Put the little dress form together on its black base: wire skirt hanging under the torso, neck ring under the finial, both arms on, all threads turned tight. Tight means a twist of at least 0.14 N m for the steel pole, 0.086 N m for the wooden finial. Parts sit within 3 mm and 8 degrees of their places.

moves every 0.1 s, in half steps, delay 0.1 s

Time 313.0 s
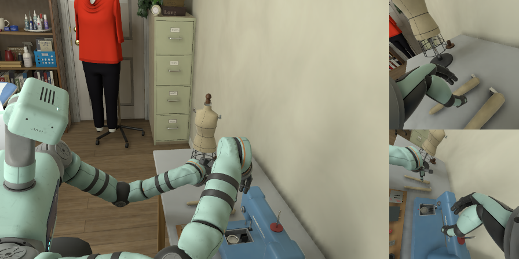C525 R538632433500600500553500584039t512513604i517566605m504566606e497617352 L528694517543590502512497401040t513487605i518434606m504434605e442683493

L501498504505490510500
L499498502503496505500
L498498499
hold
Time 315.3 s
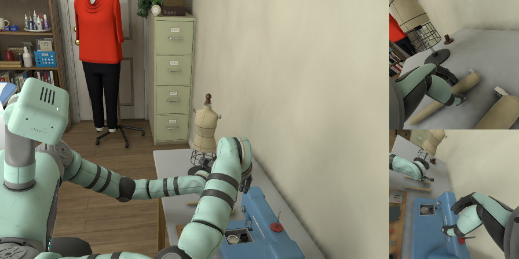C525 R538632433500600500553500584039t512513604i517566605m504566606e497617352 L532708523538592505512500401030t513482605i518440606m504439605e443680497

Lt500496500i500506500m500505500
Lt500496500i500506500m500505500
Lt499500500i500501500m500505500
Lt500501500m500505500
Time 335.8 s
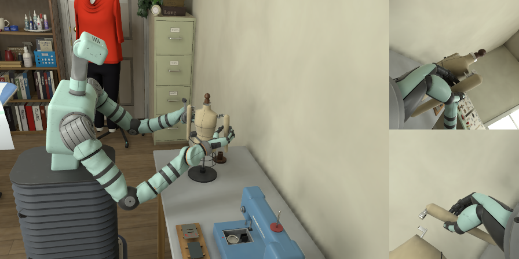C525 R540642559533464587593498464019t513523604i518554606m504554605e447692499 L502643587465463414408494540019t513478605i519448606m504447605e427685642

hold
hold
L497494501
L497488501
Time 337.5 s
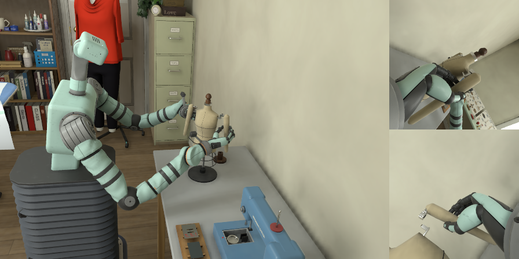C525 R540642559533464587593498464019t513523604i518554606m504554605e447692499 L501641587472475407407484533018t514478605i518447606m504448605e427682650

hold
L497498501
L495498503
L495500503
L496500501
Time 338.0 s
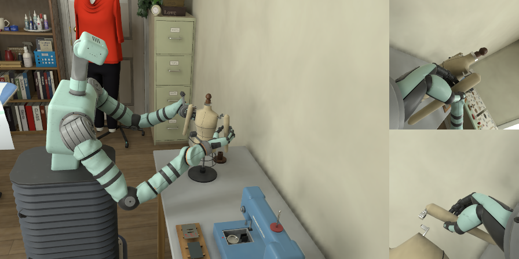C525 R541642559533464587593498464019t513523604i518554606m504554605e447692499 L501641587472475407407484532018t514478605i518447606m504448605e427682651

L497500501t502481494
L497500501
L498500499
L496500499
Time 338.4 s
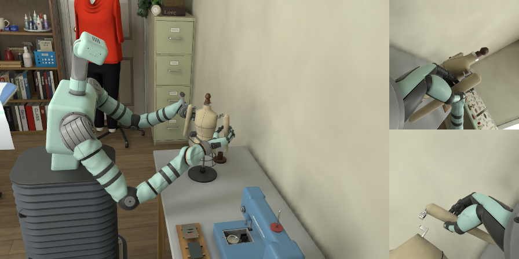C525 R540642559533464587593498464019t513523604i518554606m504554605e447692499 L501642588472475407407484532018t514478605i518447606m504448605e426682651

hold
L498500499
hold
L500500500
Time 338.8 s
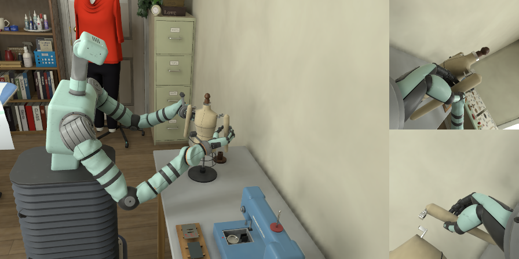C525 R540642559533464587593498464019t513523604i518554606m504554605e447692499 L501642587472475407407484532018t513478605i518447606m504447605e426683651

L500502500
L497502501
L497504501
L498496499
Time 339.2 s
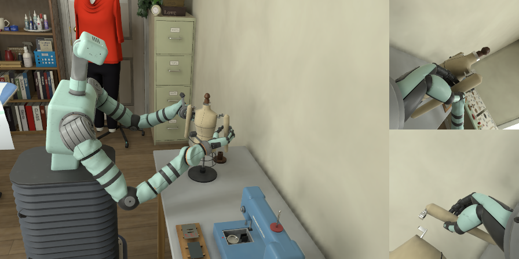C525 R540642559533464587593498464019t513523604i518554606m504554605e447692499 L501642588472475407407484532018t513478605i519447606m504447605e426683650

hold
hold
L497498501
hold
hold
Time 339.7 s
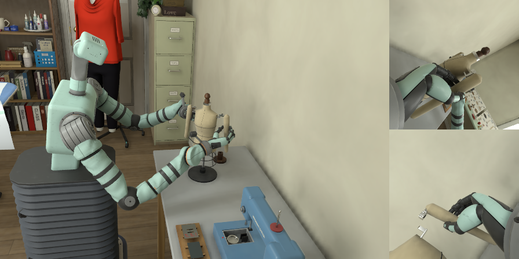C525 R540642559533464587593498464019t513523604i518554606m504554605e447692499 L501642588472475407407484532018t513478605i518447606m504447605e426683651

L497494501
L497490501
L498490499
hold
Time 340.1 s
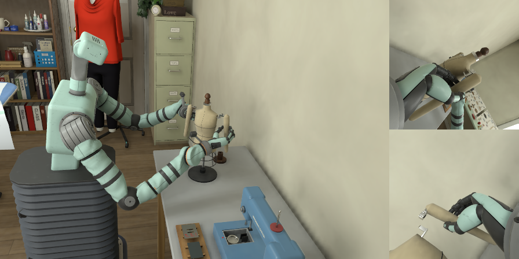C525 R541642559533464587593498464019t513523604i518554606m504554605e447692499 L501641588472475407407484532018t513478605i518447606m504448605e426682651

hold
hold
hold
L497494501496502499500
L497494501492504498500
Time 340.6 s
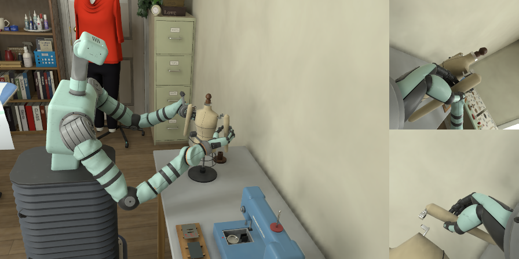C525 R540642559533464587593498464019t513523604i518554606m504554605e447692499 L501641588472475407407484533018t514478605i518447606m504448605e427682651

L499498502489508496500
L499502502485510495500
L499500502485508495500
L499500502489506496500t502482494
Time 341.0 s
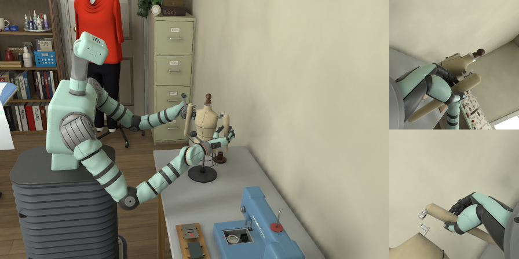C525 R540642559533464587593498464019t513523604i518554606m504554605e447692499 L501641588467468411408489538018t514478605i518447606m504448605e427683647

L497498501
hold
hold
hold
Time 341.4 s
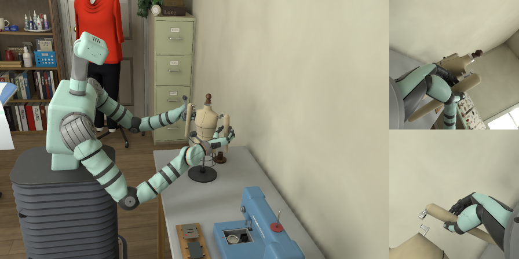C525 R540642559533464587593498464019t513523604i518554606m504554605e447692499 L501641588464464414409493541018t513478604i518447606m504448605e427684645

L499498497
L497498495
L497500495
L499502497
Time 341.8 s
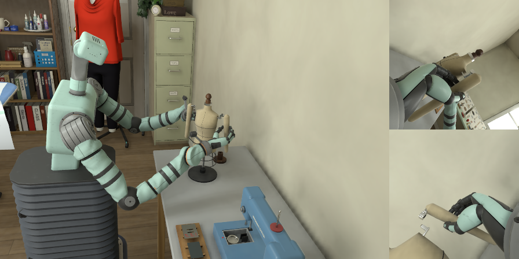C525 R541642559533464587593498464019t513523604i518554606m504554605e447692499 L501642588464465414409493541018t513478604i518447606m504448605e427684645

L498500499
hold
L496500501
hold
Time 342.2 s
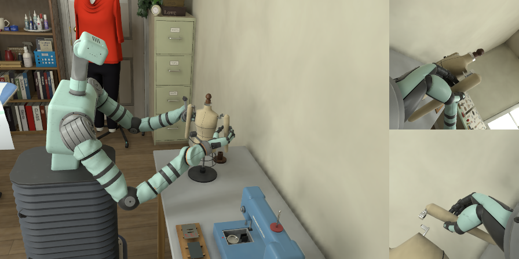C525 R540642559533464587593498464019t513523604i518554606m504554605e447692499 L501642588464465414409493541018t513478604i518447606m504448605e427684644

hold
L498498499
hold
L498498499
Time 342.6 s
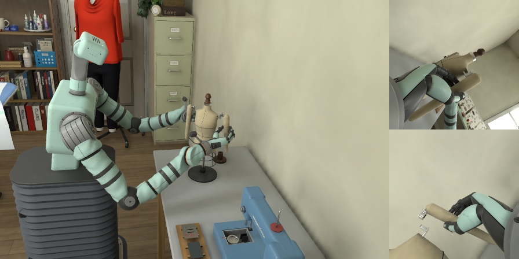C525 R540642559533464587593498464019t513523604i518554606m504554605e447692499 L501643587464465414409493541018t513478604i518447606m504448605e427684644

L498500499
L497500501
L497502501
L497502501
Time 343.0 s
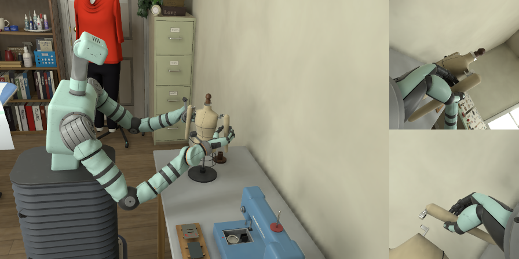C525 R540642559533464587593498464019t513523604i518554606m504554605e447692499 L501643588464465414409493541018t513478604i518447606m504448605e427684644

L498504499
L496504499
L496504499
L497502501
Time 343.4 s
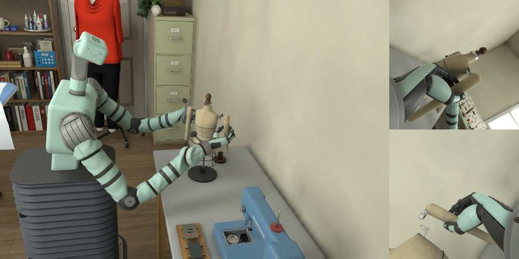C525 R541642559533464587593498464019t513523604i518554606m504554605e447692499 L501645587464465414409493541018t513478604i518447606m504448605e427685644

L497502501
L497502501t501482495
hold
hold
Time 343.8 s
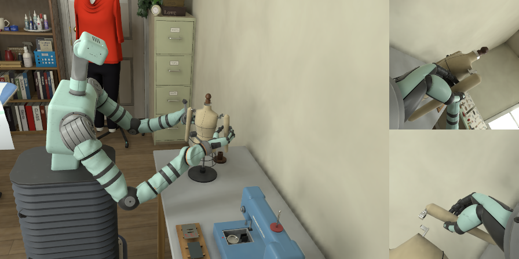C525 R540642559533464587593498464019t513523604i518554606m504554605e447692499 L501646588464465414409493541018t513478604i518447606m504448605e426685644

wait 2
Lt501490498i499507498m500502499
Lt501500500i500500501m500501500
Lt500501500i500499500m500499500
Lt500501500i500499500m500498500
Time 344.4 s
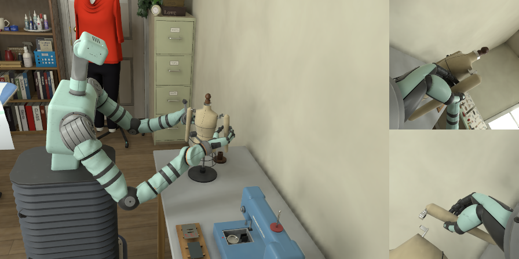C525 R540642559533464587593498464019t513523604i518554606m504554605e447692499 L501646588464465414409493541020t512479605i518447606m504447605e426685644

Lt500502500i500498499m500497500
Lt500502500i500497500m500497500
Lt500506499i500491499m500492500
Lt500503500i500493500
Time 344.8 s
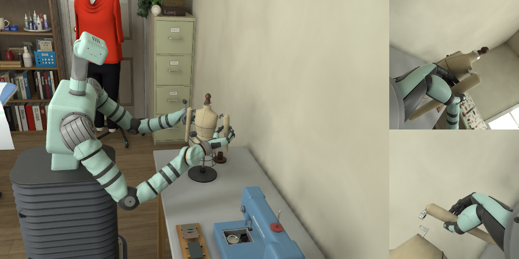C525 R540642559533464587593498464019t513523604i518554606m504554605e447692499 L501646588464465414409493541025t512482605i518444606m504444605e426685644

hold
Lt500499500
hold
hold
L501500509
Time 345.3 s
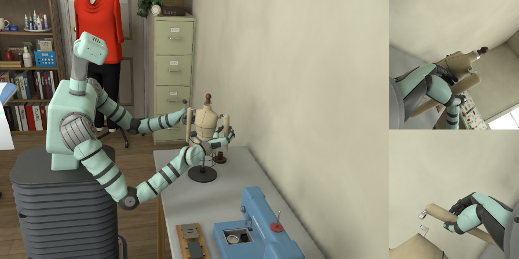C525 R540642559533464587593498464019t513523604i518554606m504554605e447692499 L501646588464465414409493541034t512484604i518437606m504437605e426685644

L507506523
L512512535
L516514543
Rt501512497i499489496 L514512542
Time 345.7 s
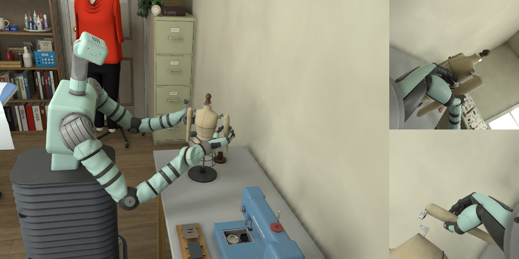C525 R540642559533464587593498464019t513523604i518554606m504554605e447692499 L503648592464465414409493541034t512484604i518437606m504437605e427684645

L510510533
L507506519
hold
L497496501
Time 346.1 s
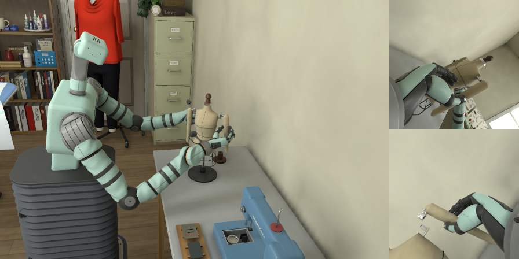C525 R541642559533464587593498464019t512522604i518553605m504554605e447692499 L506651599464464414409493541034t512484604i518437606m504437605e428682647

hold
hold
R496496511499496502500
R495496523501492504500
R494496525501490504500
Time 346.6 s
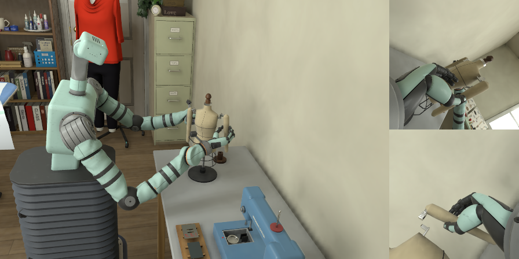C525 R540642560532464588594498465019t512522604i518553605m504554605e447692499 L506651599464465414409493541034t512484604i518437606m504437605e428682647

R495498522501492504500
R496498513
hold
hold
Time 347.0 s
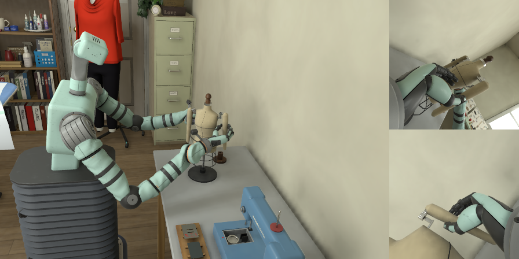C525 R540642565529465589595501470019t512522604i518553605m504554605e449691499 L506651599464465414409493541034t512484604i518437606m504437605e428682647

hold
R497496501
R497498503
R497498503
R497500503
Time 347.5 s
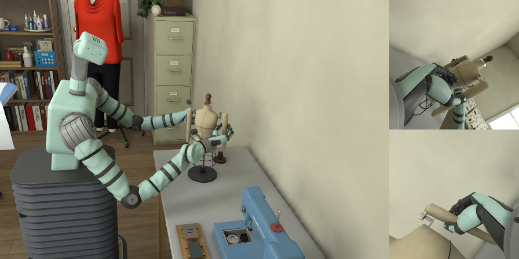C525 R540642565529465589595501470019t512522604i518553605m504554605e448691500 L506651599464465414409493541034t512484604i518437606m504437605e428682647

R497500501
R496500499t503513496i499491497
hold
R498498499
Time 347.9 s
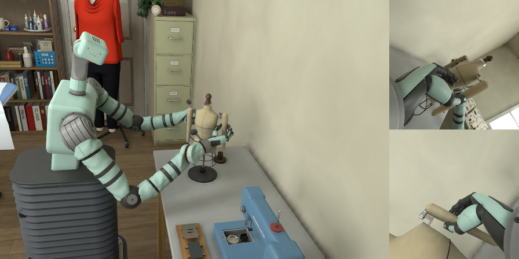C525 R539643565529465589595501470019t513522604i518553605m504554605e448691500 L506651599464465414409493541034t512484604i518437606m504437605e428682647

hold
R497498501
R497500501
hold
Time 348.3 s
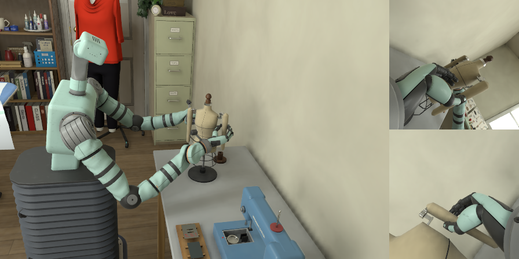C525 R539643565529465589595501470019t514522604i517554605m504554605e448691500 L506651599464465414409493541034t512484604i518437606m504437605e428682647

R496500499t500513497m500498500
hold
R498500499
R498504499t499514496i500489496m500498499
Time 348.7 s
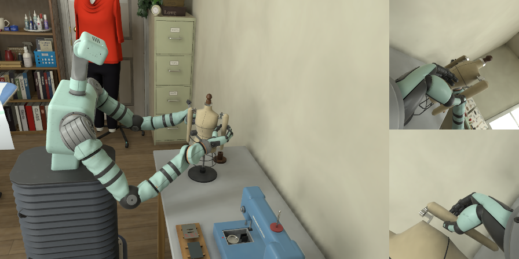C525 R539643565529465589595501470019t514522604i517554605m504554605e448691500 L506651599464465414409493541034t512484604i518437606m504437605e428682647

R498506499t499516495i500488496m500497499
R498506499t499518495i499486496
R498508499
R500508500t497518494i499486495
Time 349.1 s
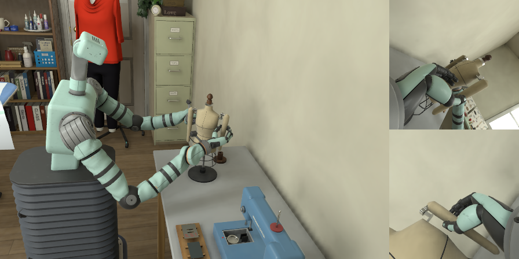C525 R539644565529464589595501470018t516522605i517554606m504553605e447691500 L506651599464465414409493541034t512484604i518437606m504437605e428682647

R500496500t496518494
hold
hold
hold
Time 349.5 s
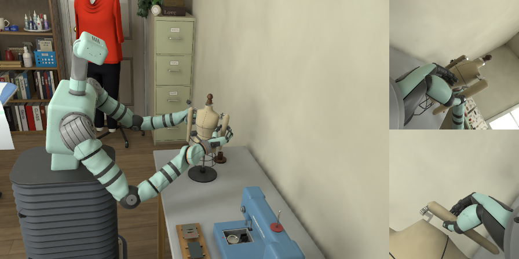C525 R539644565529464589595501470018t515523605i517554605m504553605e448691500 L506651599464465414409493541034t512484604i518437606m504437605e429682647

hold
Rt496518494i500487495
R498496499
R498488499
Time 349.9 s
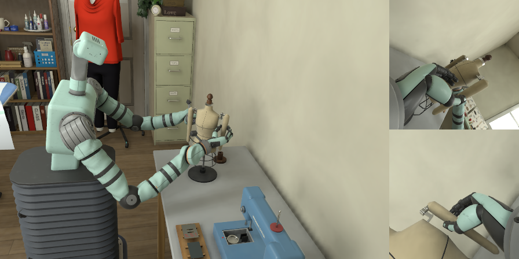C525 R539644565529464589595501470018t514523604i517554605m504553605e448691500 L506651599464465414409493541034t512484604i518437606m504437605e429682647

R498486499
R498490499
Rt499517495m501495498
hold
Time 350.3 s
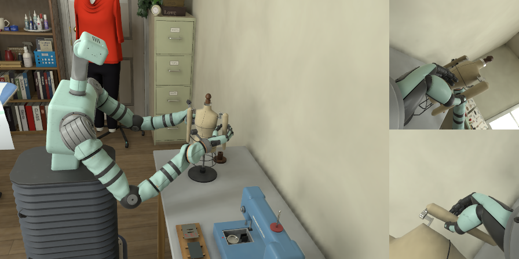C525 R539642565529465589595501470018t511523604i517554605m504554606e448691500 L506651599464465414409493541034t512484604i518437606m504437605e428682647

hold
hold
R496496501
R494496498
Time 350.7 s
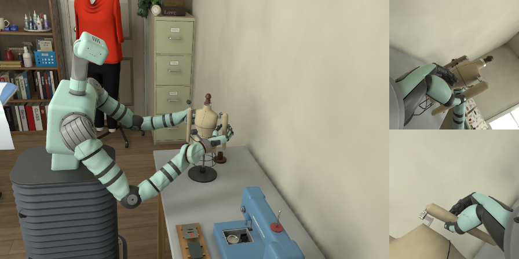C525 R539642565529465589595501470018t511523604i517553605m505554605e448691500 L506651599464465414409493541034t512484604i518437606m504437605e428682647

hold
R496498499t501517494
hold
hold
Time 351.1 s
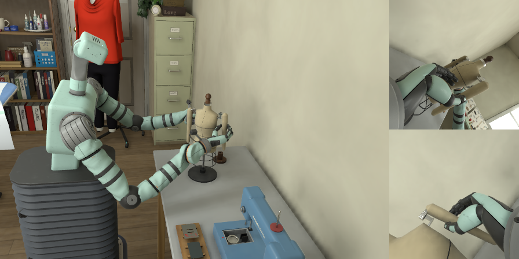C525 R539642565529465589595501470018t511523604i517553605m505554605e448691500 L506651599464465414409493541034t512484604i518437606m504437605e428682647

R498500499
hold
R498500499t502517495m499496498
R497500501
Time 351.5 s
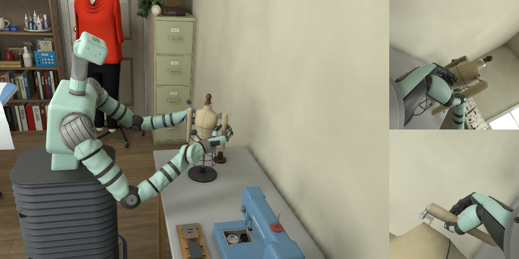C525 R539643565529465589595501470018t512523604i517553605m504554605e448691500 L506651599464465414409493541034t512484604i518437606m504437605e428682647

hold
R496500499
hold
R498500499
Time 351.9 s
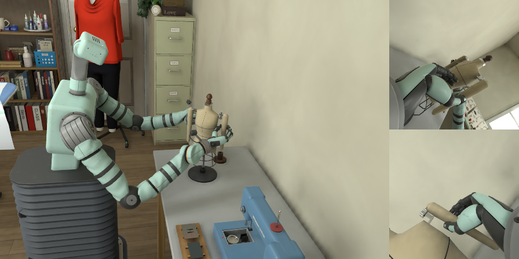C525 R539643565529465589595501470018t513522604i517553605m504553605e448691500 L506651599464465414409493541034t512484604i518437606m504437605e428682647

R498502499
R497504501
R497506501
R498508499t498518494i500487496
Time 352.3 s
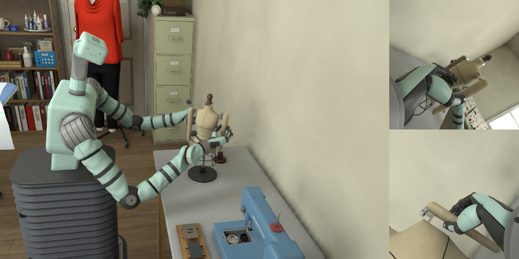C525 R539644565529464589595501470018t514522604i517553605m504553604e447691500 L506651599464465414409493541034t512484604i518437606m504437605e428682647

R498496499
hold
Rt496518495m500498500
hold
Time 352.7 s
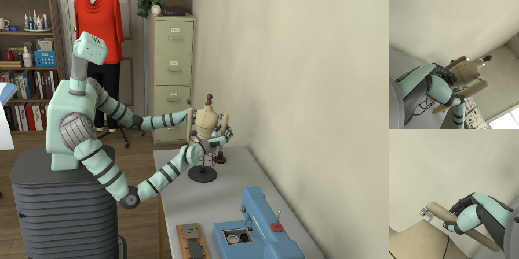C525 R539644565529465589595501470018t514523604i518554605m504553605e447692500 L506651599464465414409493541034t512484604i518437606m504437605e429682647

hold
Rm501496498
hold
hold
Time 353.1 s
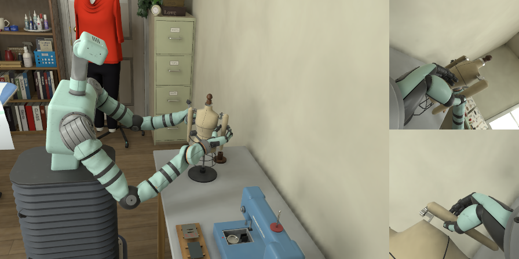C525 R539644565529465589595501470018t513523605i518554605m504554605e447692500 L506651599464465414409493541034t512484604i518437606m504437605e428682647

R498496499
R498492499
hold
hold
